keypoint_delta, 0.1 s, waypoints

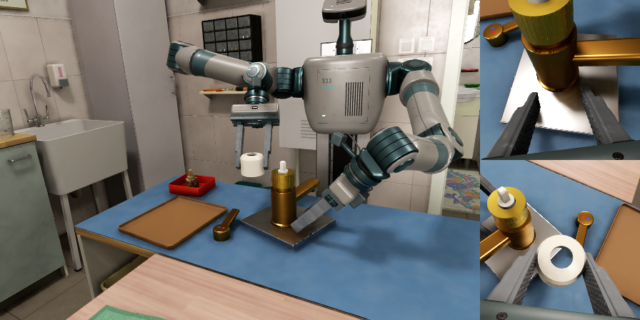R 15 263 808, -13 80 -58, -98 0 21, 60. L 127 368 690, -57 73 38, 56 0 83, 58. Base. Camera 400, -2 30 96, 100 6 0

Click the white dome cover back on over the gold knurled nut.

R532439447503501507521501491 L497515500506502499504503500 B501500500
